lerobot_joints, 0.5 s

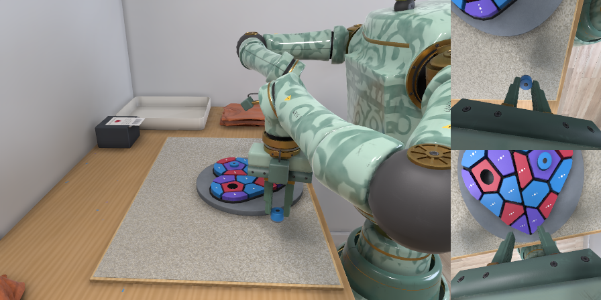R joints 99 11 -94 120 -128 106 76, 333 8 94, 0 0 -100, 1 -100 0, 46. L joints 87 60 -82 138 119 -113 12, 357 224 93, 0 0 -100, -98 21 0, 23. Torso joints 255. Base. Camera 427 756 454, 5 -91 -41, -100 -5 -1
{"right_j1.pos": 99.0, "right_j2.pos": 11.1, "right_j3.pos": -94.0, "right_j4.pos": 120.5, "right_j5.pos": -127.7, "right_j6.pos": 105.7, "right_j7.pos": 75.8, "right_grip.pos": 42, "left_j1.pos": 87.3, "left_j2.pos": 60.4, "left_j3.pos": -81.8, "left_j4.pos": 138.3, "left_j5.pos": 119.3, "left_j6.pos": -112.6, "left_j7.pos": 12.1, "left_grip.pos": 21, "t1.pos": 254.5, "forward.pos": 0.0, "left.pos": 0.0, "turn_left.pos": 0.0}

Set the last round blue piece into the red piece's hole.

{"right_j1.pos": 98.6, "right_j2.pos": 22.7, "right_j3.pos": -94.8, "right_j4.pos": 129.0, "right_j5.pos": -128.7, "right_j6.pos": 105.4, "right_j7.pos": 72.9, "right_grip.pos": 42, "left_j1.pos": 89.8, "left_j2.pos": 34.4, "left_j3.pos": -83.8, "left_j4.pos": 118.8, "left_j5.pos": 119.9, "left_j6.pos": -115.2, "left_j7.pos": 19.8, "left_grip.pos": 0, "t1.pos": 256.6, "forward.pos": 0.0, "left.pos": 0.0, "turn_left.pos": 0.0}
